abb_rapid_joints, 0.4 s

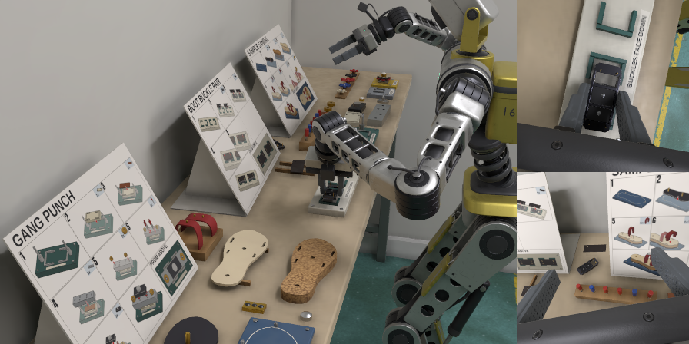R joints 10 83 14 142 66 -63 -140, 422 -266 263, 84 22 -50, 27 -96 4, 110. L joints 24 65 -28 126 -92 84 -44, 335 215 44, 0 -42 -91, -100 0 0, 32. Torso joints 389. Base. Camera 77 1832 766, 24 -89 -38, -96 -27 1
T_ROB_R: MoveAbsJ [9.6,82.6,14.1,142.0,66.1,-62.9,-140.0], vmax, fine, tool0;
T_ROB_R: g_MoveTo 110.0;
T_ROB_L: MoveAbsJ [24.4,65.3,-27.5,126.0,-91.6,84.2,-43.9], vmax, fine, tool0;
T_ROB_L: g_MoveTo 32.5;
Set_torso [389.1];
Set_base [0.0,0.0,0.0];

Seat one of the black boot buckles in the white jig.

T_ROB_R: MoveAbsJ [9.6,82.7,14.0,142.0,66.1,-62.9,-140.0], vmax, fine, tool0;
T_ROB_L: MoveAbsJ [24.3,63.8,-28.8,125.7,-93.5,83.8,-43.5], vmax, fine, tool0;
T_ROB_L: g_MoveTo 0.0;
Set_base [-0.2,0.0,0.0];
